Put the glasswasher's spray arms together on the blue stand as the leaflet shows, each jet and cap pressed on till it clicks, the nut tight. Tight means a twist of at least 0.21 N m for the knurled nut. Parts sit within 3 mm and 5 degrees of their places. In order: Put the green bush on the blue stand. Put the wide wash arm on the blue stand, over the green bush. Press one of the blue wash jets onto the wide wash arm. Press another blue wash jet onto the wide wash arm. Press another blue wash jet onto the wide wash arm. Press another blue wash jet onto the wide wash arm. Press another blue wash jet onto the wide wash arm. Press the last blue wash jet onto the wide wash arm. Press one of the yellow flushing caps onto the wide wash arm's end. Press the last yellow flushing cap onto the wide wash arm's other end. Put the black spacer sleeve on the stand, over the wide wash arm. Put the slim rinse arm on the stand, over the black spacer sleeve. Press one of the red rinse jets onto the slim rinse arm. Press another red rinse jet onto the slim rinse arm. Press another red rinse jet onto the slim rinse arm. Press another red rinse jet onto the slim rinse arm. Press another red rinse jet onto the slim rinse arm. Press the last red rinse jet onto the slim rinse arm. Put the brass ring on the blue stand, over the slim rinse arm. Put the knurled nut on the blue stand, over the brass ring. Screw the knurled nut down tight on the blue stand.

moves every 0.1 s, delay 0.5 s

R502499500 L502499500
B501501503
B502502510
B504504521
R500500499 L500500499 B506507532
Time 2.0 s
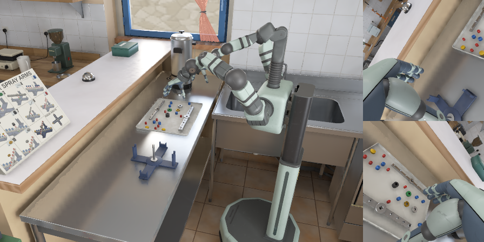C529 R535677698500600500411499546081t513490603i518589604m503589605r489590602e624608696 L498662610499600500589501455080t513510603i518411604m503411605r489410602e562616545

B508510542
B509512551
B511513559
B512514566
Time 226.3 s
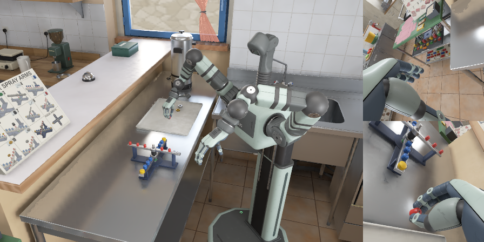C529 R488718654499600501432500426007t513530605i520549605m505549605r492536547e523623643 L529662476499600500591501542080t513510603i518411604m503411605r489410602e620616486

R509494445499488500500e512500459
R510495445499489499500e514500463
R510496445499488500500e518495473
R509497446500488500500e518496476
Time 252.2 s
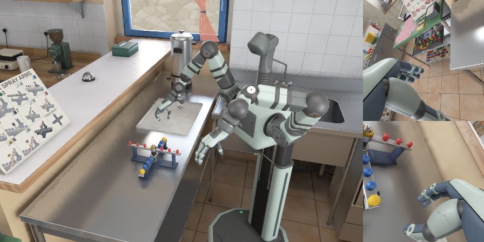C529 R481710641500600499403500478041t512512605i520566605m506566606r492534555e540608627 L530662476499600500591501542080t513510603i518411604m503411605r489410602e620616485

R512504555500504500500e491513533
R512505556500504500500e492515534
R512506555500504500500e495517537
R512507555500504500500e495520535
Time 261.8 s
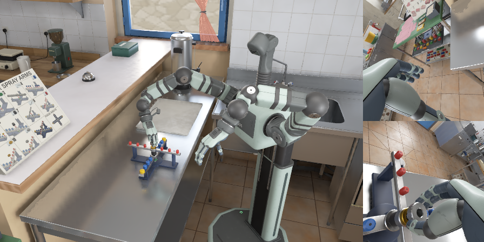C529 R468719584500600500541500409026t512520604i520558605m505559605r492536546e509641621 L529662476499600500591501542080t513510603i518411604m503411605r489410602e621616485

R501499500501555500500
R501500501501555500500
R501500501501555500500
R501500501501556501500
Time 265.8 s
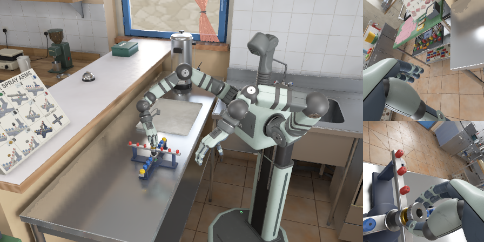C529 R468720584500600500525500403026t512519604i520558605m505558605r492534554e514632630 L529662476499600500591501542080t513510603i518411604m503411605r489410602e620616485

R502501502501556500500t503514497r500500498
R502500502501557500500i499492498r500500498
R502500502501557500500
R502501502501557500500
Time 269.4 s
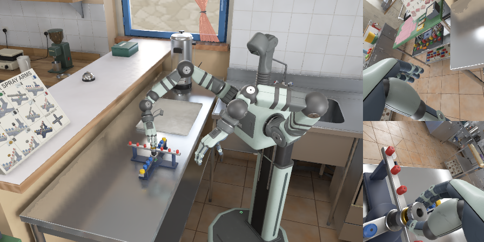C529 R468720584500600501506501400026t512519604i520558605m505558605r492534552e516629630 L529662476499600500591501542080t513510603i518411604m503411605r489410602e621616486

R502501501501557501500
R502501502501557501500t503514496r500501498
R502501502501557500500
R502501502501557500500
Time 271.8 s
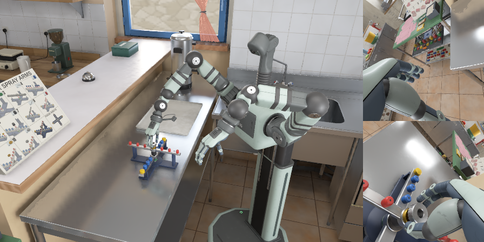C529 R468720584500600501466501406037t513515604i520564605m505564605r492534552e519625630 L530662476499600500591501542080t513510603i518411604m503411605r489410602e620617485

Rt500502500i500498500m500499500
Rt500509499i499496499m500497499r500500498
R501499502500504500500t501516497i499494498m500495498
R501500500500523500500t501516496i499493498m500493497r500500497
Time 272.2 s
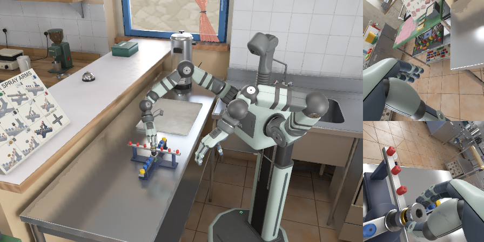C529 R468720584499600500535500406030t513517604i520560605m505560605r492534556e511636630 L529662476499600500591501542080t513510603i518411604m503411605r489410602e620616486

R502500499500543500500t501516496i499491498m500491497
R502499500501554500500r500500498
R502499500501556500500r500500498
R501500501501558500500t503516496r500500498
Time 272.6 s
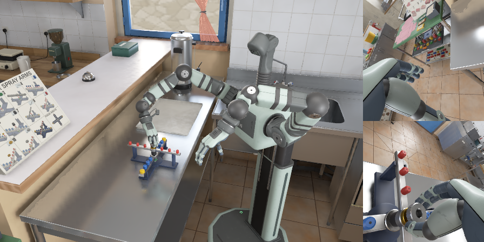C529 R468720584499600501546501411028t513517605i520558606m505559605r492534556e510639629 L530662476499600500591501542080t513510603i518411604m503411605r489410602e621616486

R501500501501557500500e522477485
R502500502501556500500t504516496m499491497r500500498
R502500502501557500500
R502501502501557500500
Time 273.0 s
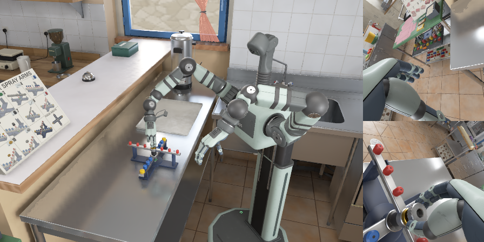C529 R468720584500600501486501401026t511519604i520557605m506558605r492534552e519625629 L530662476499600500591501542080t513510603i518411604m503411605r489410602e620616486

R502501502501557500500r500501498
R502501502501557500500
R502501502501558500500
R502501502501558500500
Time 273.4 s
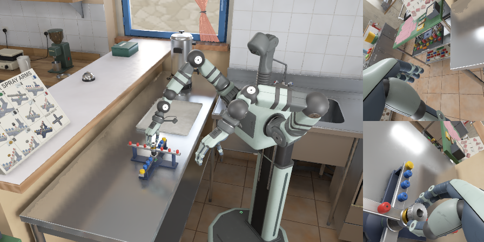C529 R468720584501600500418501443026t512520604i520558606m505559605r492534550e528617619 L529662476499600500591501542080t513510603i518411604m503411605r489410602e620616485

R503501502501554500500t500511497i499493498m500493498r500501499
R503500502501533500500t500504499i500498499m500498499r500501500
R503500502500508499500t499500500i500501500m500501500r500500501
R502500502500478499500t499500500r500499501
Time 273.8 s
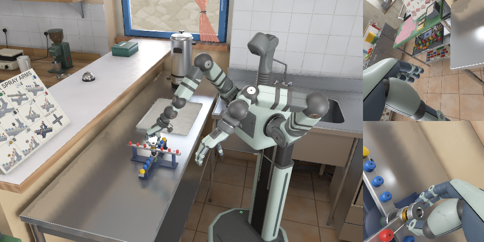C529 R468720583501600500402501521026t514520604i520558606m505559605r492535548e534620599 L530662475499600500591501542080t513510603i518411604m503411605r489410602e620616485

R502500502500456499500t499500500i500501500m500501500
R502500501499445500500t499500500i500501500m500502500
R501501500499443499500t500497500i500502500m500504500
R501501499499442499500t500496500i499503500m500504500
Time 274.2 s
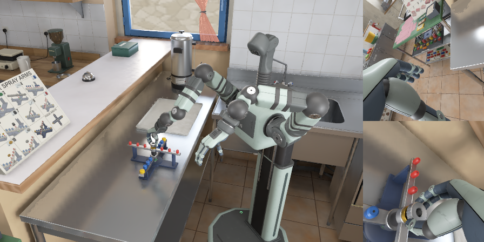C529 R468720584500600500431500572026t514519604i520558605m505558605r492535547e533626591 L529663475499600500591501542080t513510603i518411604m503411605r489410602e620616486

R501500499498444500500t500497500m500503500
R501499500498444500500
R501498501499443500500i500501500r500500501
R500498501499443500500t499500500r500499504
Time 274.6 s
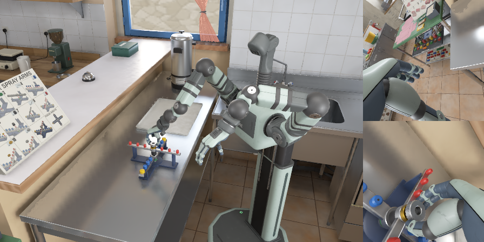C529 R468720584501600501402501520031t514518604i520562606m505561605r492534548e533618603 L530662476499600500591501542080t513510603i518411604m503411605r489410602e620616485

R500499501499443500500r500499505
R500499500499443500500r500499505
R500499501499444500500t499502500i500497500m500498500r500500504
R501499501499443500500t500505500i500494500m500495500
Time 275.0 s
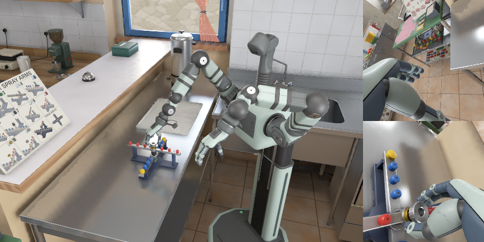C529 R468720584501600501418501443037t514515604i519564606m505564605r492534548e526618624 L530662476499600500591501542080t513510603i518411604m503411605r489410602e620616485

R501500501499447500500t500505500i500494500
R501500502500467500500t500499500i500494500m500495500
R501500501500487500500t499499500i500493500m500495500
Rt500501500i500497500m500499500
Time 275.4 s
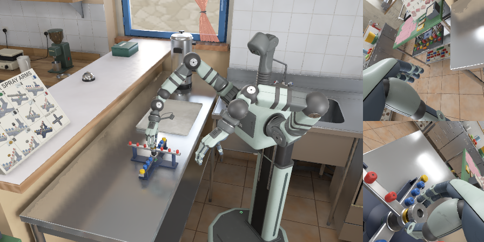C529 R468720584500600501476501403037t513515604i520565606m505564605r492533553e519625630 L530662476499600500591501542080t513510603i518411604m503411605r489410602e620616485

Rt500508499i500495499m500498499r500500499
R501499502500505499500t501515497i499494498m500496498r500500497
R501500501500524499500t501517496i499492497m500493497
R502500500501544500500
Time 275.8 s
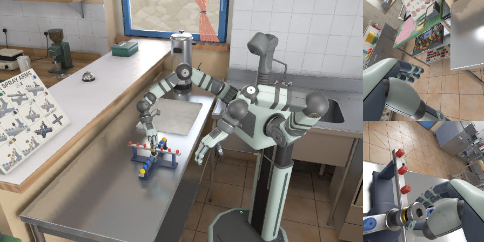C529 R468720584499600500545501411030t513517605i520560606m505560605r492534555e510639629 L529662476499600500591501542080t513510603i518411604m503411605r489410602e621616485

R502499500501555500500t502516496i499490497m500492497r500500498
R502499500501556500500m500492498r500500498
R502500500501556500500r500500498
R502500501501557500500t504516497r500500498
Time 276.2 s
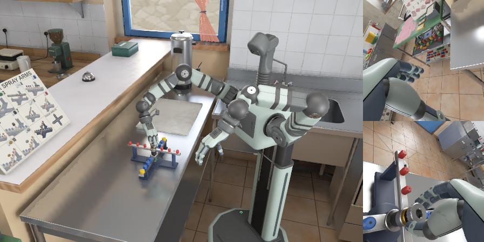C529 R468720584500600500541500409027t512519604i520558606m505558605r492534554e511637630 L530662476499600500591501542080t513510603i518411604m503411605r489410602e621616485

R502500501501557500500
R502500501501557500500t505515496m499491497r500500498
R502500501501556500500
R502501502501557500500
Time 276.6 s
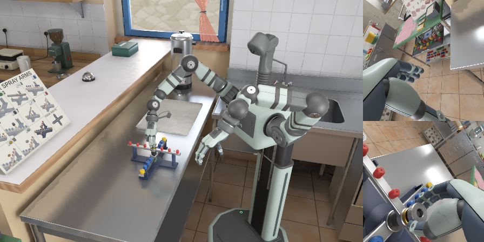C529 R468720584501600501465501406026t511519604i521557605m505558605r492534551e521623629 L530662476499600500591501542080t513510603i518411604m503411605r489410602e620616485

R502501501501557500500i498489497r500501499
R502500501501557500500
R502500501501557500500
R502500501501554500500t500511497i498492498m500494498
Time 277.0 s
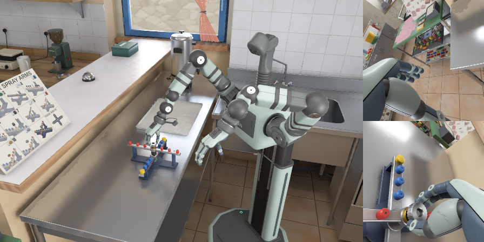C529 R468720584501600500408501462025t512520604i521558605m505559605r492534549e530617613 L530662476499600500591501542080t513510603i518411604m503411605r489410602e620616485

R503500501501534500500t500504499i499497499m500498499
R503500501500508500500t499500500i500501500m500501500
R502500502500478500500m500501500
R502500502500455499500t500499500i500501500m500501500
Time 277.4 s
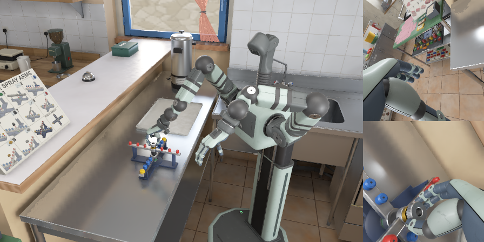C529 R468720584501600500405501531025t515520604i521558605m505558605r492534548e534620599 L530662475499600500591501542080t513510603i518411604m503411605r489410602e620616485

R502500501499445499500i500501500m500502500
R501500499498443500500t500497500i500502500m500504500
R500500499498444500500i500503500m500505500
R501500499499444500500t500497500m500504500
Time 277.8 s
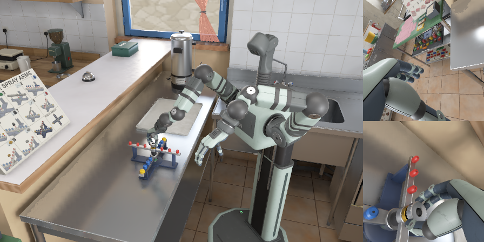C529 R468720584500600500428500570028t515519604i521559605m504559605r492535548e534624592 L529663475499600500591501542080t513510603i518411604m503411605r489410602e621616486

R501499500499444500500
R501499501499443500500t499499500i499501500m501500500r500499503
R500499502499444500500i499500500r500499505
R500499501499443500500r500500506
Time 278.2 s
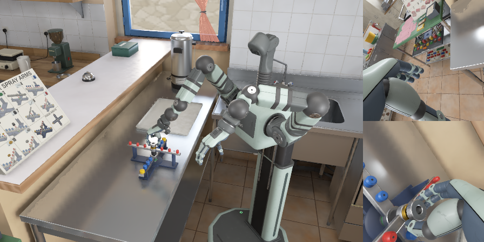C529 R468720584501600500400501499033t514517604i521563606m504562605r492535548e532617608 L530662476499600500591501542080t513510603i518411604m503411605r489410602e620616485

R500499501499443500500t499500500r500500504
R500499501499444500500t499502500i500497500m500499500r500500503
R501499501500444500500t499505500i500494500m500495500
R501500501500447500500i500494500
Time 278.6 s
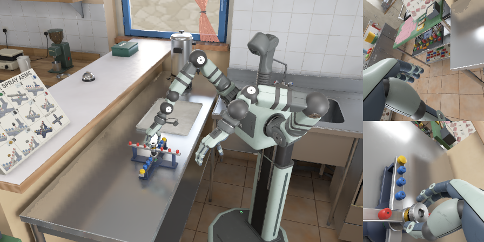C529 R468720583500600501432501427037t514515604i521565606m505565605r492534549e524620627 L530662476499600500591501542080t513510603i518411604m503411605r489410602e620616485

R501500502500467500500t500501500i500494500m500495500
R501500502500488500500t500499500i500494500m500495500
Rt500502500i499497500m500499500
R502499501t500509499i499495499m500497499r500500499
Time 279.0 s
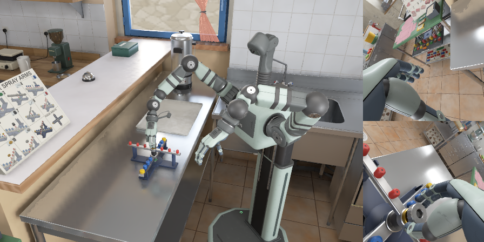C529 R468720584500600500497500400037t513515604i520564606m505564605r492534554e516629630 L529662476499600500591501542080t513510603i518411604m503411605r489410602e620616485

R501499501500505499500t501515497i499493498m500495498r500500497
R501500500500523499500t501516496i499492497m500493497
R502500500500543500500t501517496i499490497m500491497
R502499500501555501500r500500498
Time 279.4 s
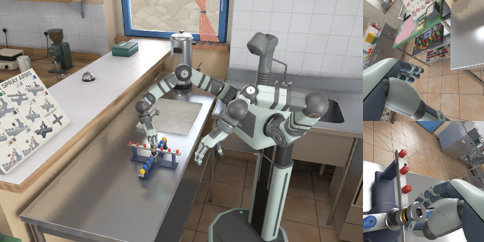C529 R468720584499600501546501411029t513517605i521559606m505559605r492534555e510639629 L529662476499600500591501542080t513510603i518411604m503411605r489410602e621616485

R502499500501557500500r500500498
R502500501501556500500t503516496r500500498
R501500501501557500500
R502500502501557500500t505516496r500500498
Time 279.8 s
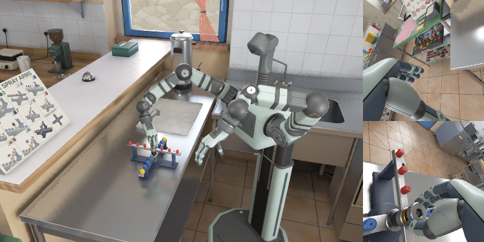C529 R468720584500600501526500403026t513519604i520557605m506558605r492534553e513633630 L529662476499600500591501542080t513510603i518411604m503411605r489410602e620616485

R502500502501557500500
R502501502501556500500
R502501502501557500500m499490497r500501498
R503501502501558500500
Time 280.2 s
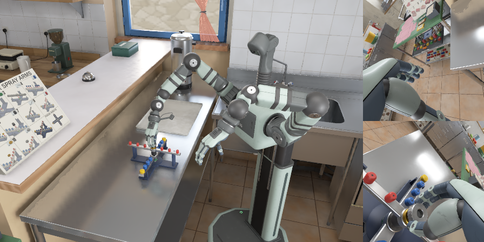C529 R468720584500600501447501415025t511519604i521556605m506559605r492534551e524620626 L530662476499600500591501542080t513510603i518411604m503411605r489410602e620616485

R502501502501558500500
R502501502501557500500
R503500502501555500500t501512497i498492498m500493498r500501500
R503500501501534500500t500504499i499497499m500498499
